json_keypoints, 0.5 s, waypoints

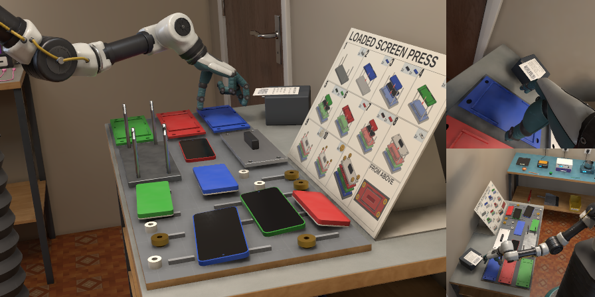R 645 -296 922, 0 0 -100, 87 -49 0, 96, tips 15 -9 124, 23 103 125, 6 103 125, -10 40 66, -22 40 60. Base. Camera -409 -1469 1327, 63 71 -32, 73 -68 -7
{"arm": {"points": [644.5, -295.8, 1041.5, 594.3, -267.0, 921.5, 695.2, -324.4, 921.6], "thumb": [15.1, -8.7, 123.7], "index": [23.3, 103.1, 125.2], "middle": [5.8, 103.5, 125.3], "ring": [-10.1, 40.4, 66.4], "little": [-21.5, 39.5, 59.7]}, "base": [0.0, 0.0, 0.000]}

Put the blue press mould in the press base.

{"arm": {"points": [644.5, -295.8, 1008.0, 594.4, -267.0, 887.9, 695.2, -324.4, 888.1], "thumb": [15.2, -8.7, 123.6], "index": [23.2, 103.1, 125.4], "middle": [5.9, 103.3, 125.3], "ring": [-10.4, 40.5, 66.6], "little": [-21.3, 39.5, 59.6]}}
